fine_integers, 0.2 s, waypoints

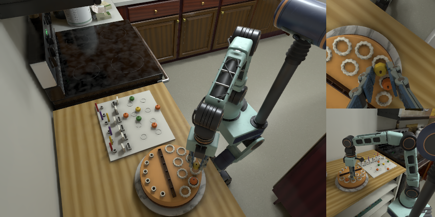R 398 279 1012, 0 0 -100, -75 66 0, 27. Base. Camera 672 581 1759, -27 -61 -75, -92 39 1
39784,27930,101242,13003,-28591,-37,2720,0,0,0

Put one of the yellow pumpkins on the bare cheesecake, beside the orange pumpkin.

39757,27957,100834,13052,-28556,-43,2248,-11,-13,0
